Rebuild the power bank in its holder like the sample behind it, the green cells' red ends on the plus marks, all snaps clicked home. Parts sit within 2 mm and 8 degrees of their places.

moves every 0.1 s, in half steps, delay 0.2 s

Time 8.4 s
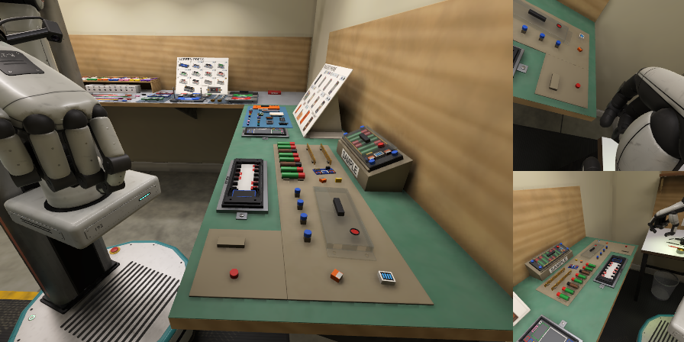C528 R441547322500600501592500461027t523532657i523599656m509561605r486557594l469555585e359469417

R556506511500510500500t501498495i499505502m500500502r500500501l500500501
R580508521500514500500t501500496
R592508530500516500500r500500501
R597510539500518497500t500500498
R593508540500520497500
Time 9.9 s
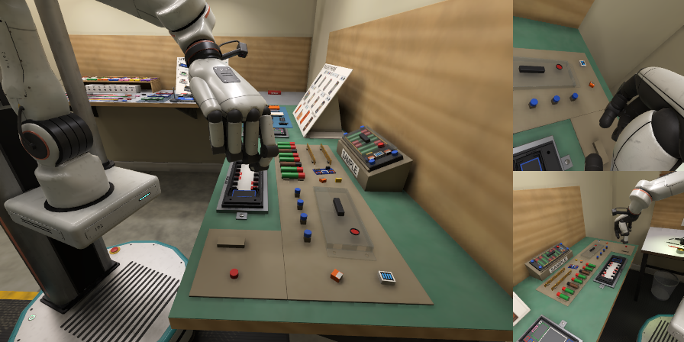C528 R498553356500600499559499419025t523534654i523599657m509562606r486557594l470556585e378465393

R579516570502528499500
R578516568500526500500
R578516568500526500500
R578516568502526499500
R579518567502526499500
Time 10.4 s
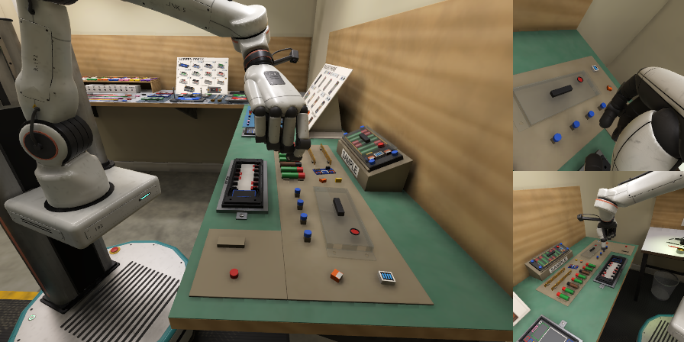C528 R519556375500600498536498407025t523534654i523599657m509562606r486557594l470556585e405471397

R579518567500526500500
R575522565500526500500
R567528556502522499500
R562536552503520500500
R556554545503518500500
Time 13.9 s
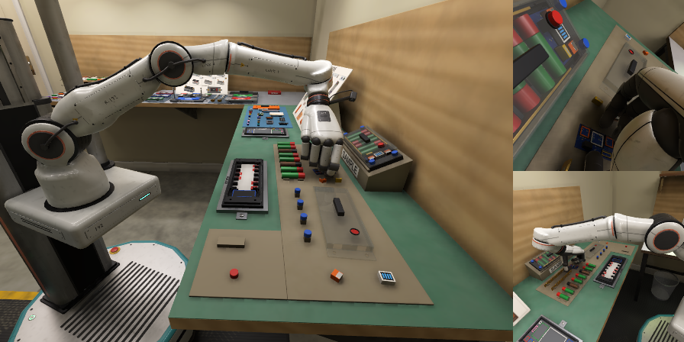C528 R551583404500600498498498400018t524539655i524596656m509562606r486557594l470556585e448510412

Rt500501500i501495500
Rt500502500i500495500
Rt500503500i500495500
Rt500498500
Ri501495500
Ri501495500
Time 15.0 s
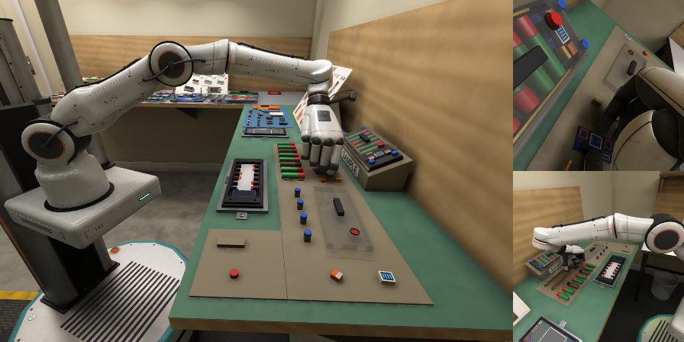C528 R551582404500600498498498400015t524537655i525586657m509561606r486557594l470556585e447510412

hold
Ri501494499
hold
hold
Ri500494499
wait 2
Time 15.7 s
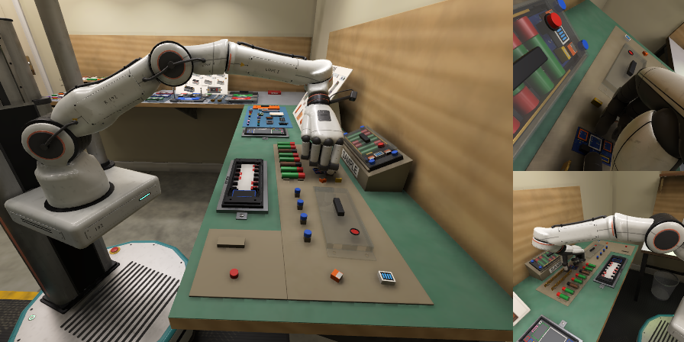C528 R551582404500600498498498400015t524536656i526584658m509561606r486557594l470556585e447510412

Ri501493499
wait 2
Ri501496499
Rt500509498i501496498m500500499r500500499l501500499
R498510501t500511497i501494497m500500496r500500496l501500496
R498500501t500511497i501493497m500499495
R499488498i501493497m500500495r500500496l501500496
R495468494m500500495r500500496l501501496
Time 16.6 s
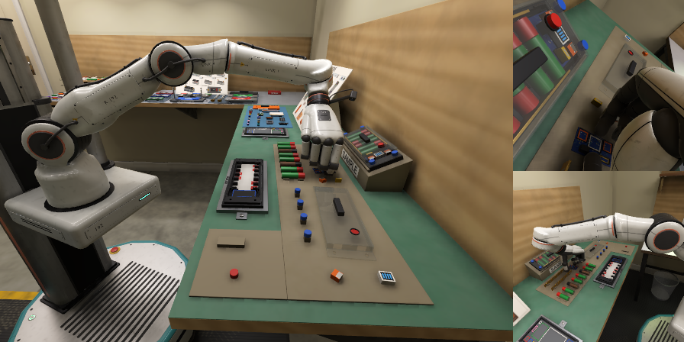C528 R551582404500600498498498400015t524536656i526583658m509562604r486557592l470556583e447510412

R487454487500502500500
R463466474500504500500m500500496r500501496l500501497
R438490460500506500500m500500496r500501496l500501497
R422500448500506500500
R413500443501508502500m500500496r499501496l500501497
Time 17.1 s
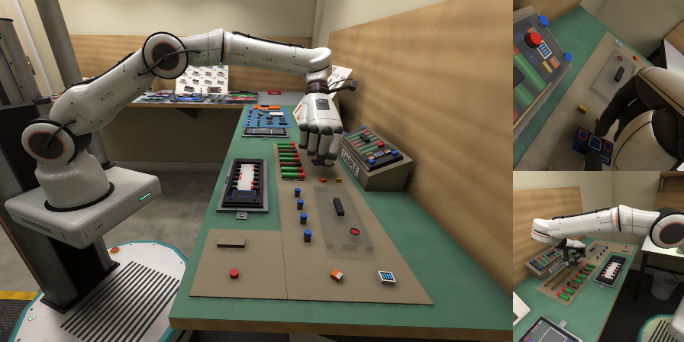C528 R545574401500600498496498400014t524537656i525583659m509561596r486557585l470557577e440498409

R407502439500510503500
R407502439498510501500m500501497r499502497l500501498
R403504437498510501500
R407502439500508503500m500502498r500502499l500501499
R407504439498510504500
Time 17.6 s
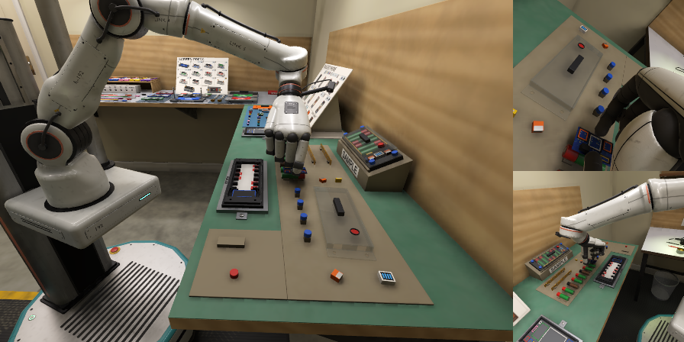C528 R521574385501600498488498401014t524537656i525583659m509562591r486559580l469559573e420479401

R406504438498510504500
R417506444500508503500
R433508454500508503500
R457508471
R484504484
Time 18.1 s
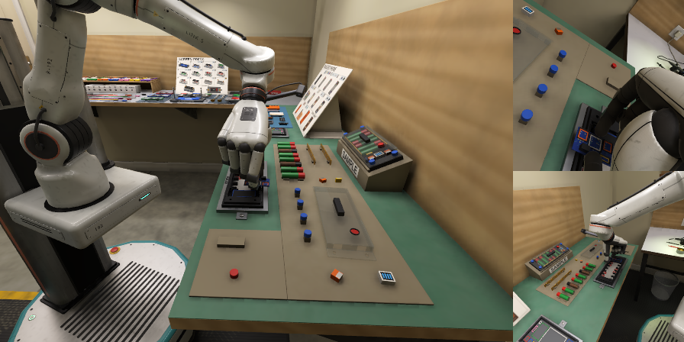C528 R496574370500600498481499402015t524537656i525583659m509564589r486560580l469560573e402470396

hold
hold
R502504499
R500506497500498500500
R502508493499492498500
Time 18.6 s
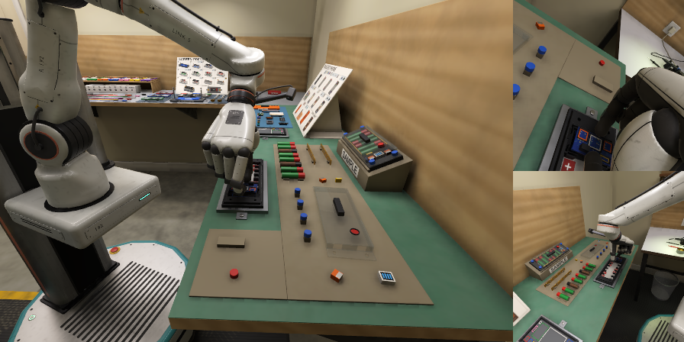C528 R492575368499600498479498402015t524537656i525583659m509564589r486560580l469560573e401470395

R501510492497490497500
R502510493499492498500
R502514496
R502514496
R500512497
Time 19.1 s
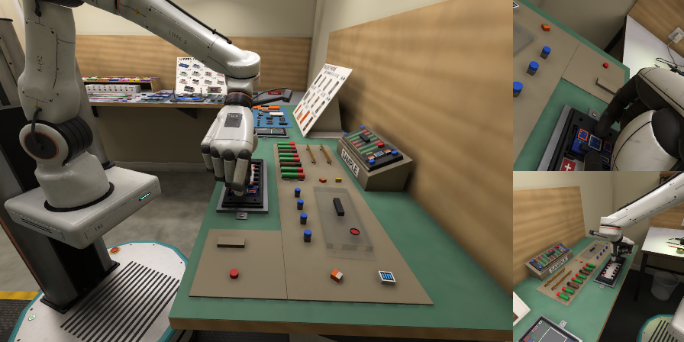C528 R492576367501600497485497401015t524537656i525583659m509564589r486560580l469560573e399469395

R500508497500500497500
hold
hold
Rt500507497i501494497r500501499
Rt500502499i500498499
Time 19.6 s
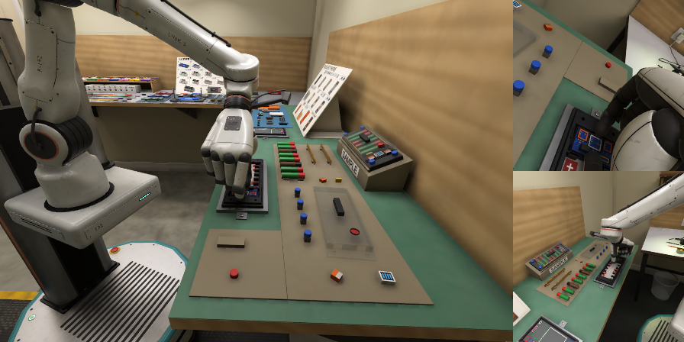C528 R493577366502600496485497401015t524537656i525583658m509564589r486560580l469560573e399469395

Rt500499500i500501500r500499500
R500506500501500502500t500499500i500502500r500499500
Rt500498500i500503500
Rt500497500i500503501
Rt500497500i499504501
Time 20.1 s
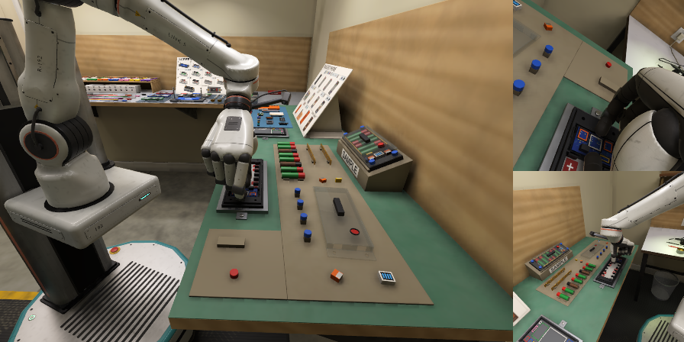C528 R493578366502600497485497401017t524536656i526584657m509564589r486560580l469560572e400469395

Rt500499500i499504501
R500502497t500502500i499505501
R500492497t500504500
R502482496
R502486496t500504500i499503500m500499505r500500504l500499502
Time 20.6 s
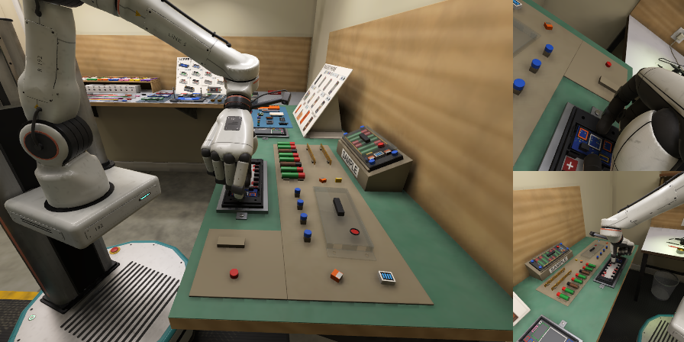C528 R492577367501600497485497401020t524534656i525588658m509564589r486560580l469560572e399469395

Rt500504499i500502499m500498510r500499505l501497507
Rt500504499i500501499m500497511r500498511l501498505
Rt500503499m499500509r500498508l501498507
Rt500503499i500496499m499501507r500499508l501498507
Rt500505499i501494499
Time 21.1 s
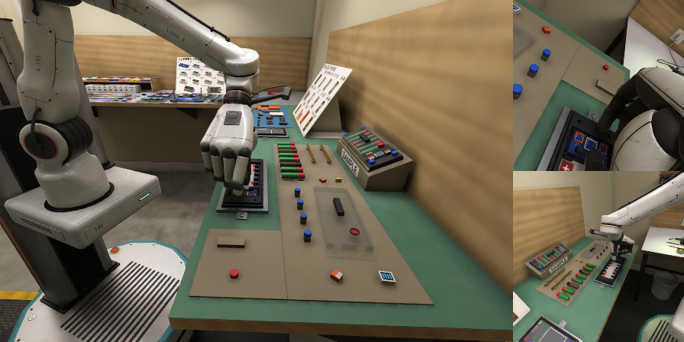C528 R492575366501600497485497401014t524541655i524591657m509561601r486557590l469557579e398469395

hold
Ri500495500m500500501
Rt500502500i500495500
Rt500502500i500495500
Rt500503500i501495500
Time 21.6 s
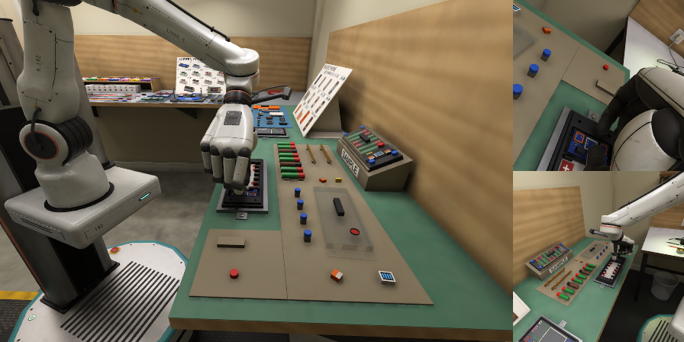C528 R492575366501600497485497401006t524546654i525585657m509562605r486557594l470555585e398469395

Rt500504500i501495500
Rt500504500i501495500
Rt500504500i500495500
Rt500504500i500495500
Rt500504500
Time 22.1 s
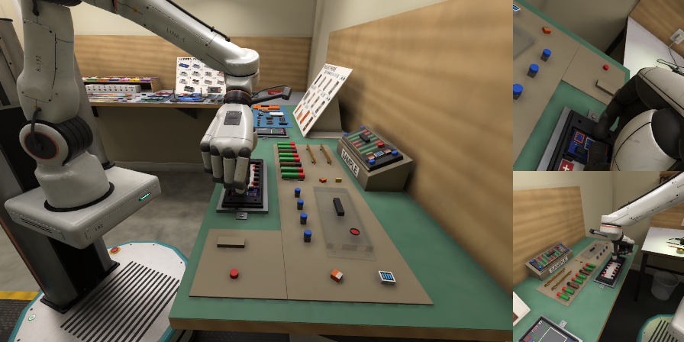C528 R492575366501600497485497401000t524551655i526578657m509562605r486557594l470555585e398469395

R502504499500498500500t500504500
R501510504503490503500t500504500
R502518509504484505500t500505500
R502520506505486503500t500502499i501497498
R500520503504490502500t501504498i502494497m500500495r500500496l501501496
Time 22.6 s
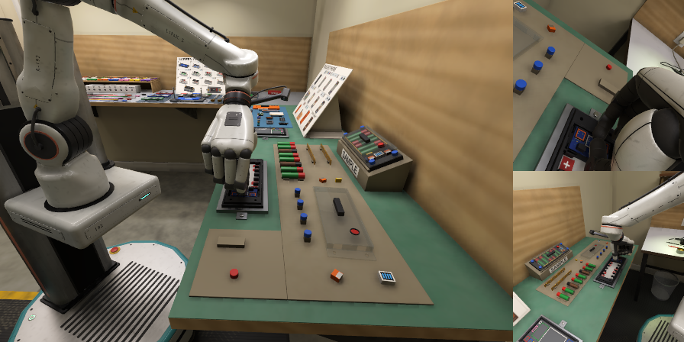C528 R493576368500600498492498400000t524557655i526575658m509561605r486557594l470555585e398468395

R500522500t500501498i501496498
R499528498m500500495r500500496
R497538497t502509496i502490495m500500496r499500496l500501497
R496544498t503518492i503482490m500500496r500500496l500501497
R497546500t504524489i503478487m500500496r500500496l500501497
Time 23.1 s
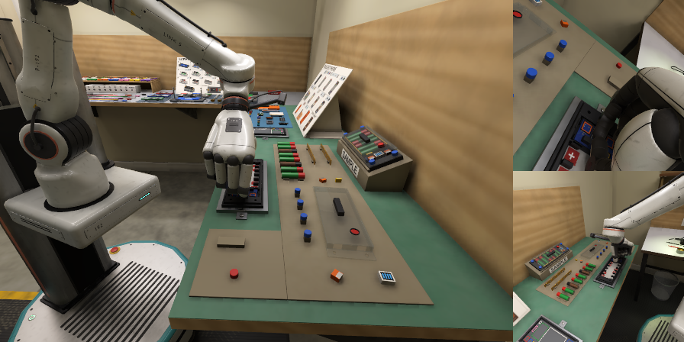C528 R493579368500600499496499400000t524557652i528573655m509562600r486557590l470556581e398468395

R499542498m500500496r500501496l500501497
R496534498m500500496r500501496l500501497
R496524498t505522490m500500496r500501496l500501497
R497514500i504478487m500501497r500501497l500501497
R497508500m500501497r499501497
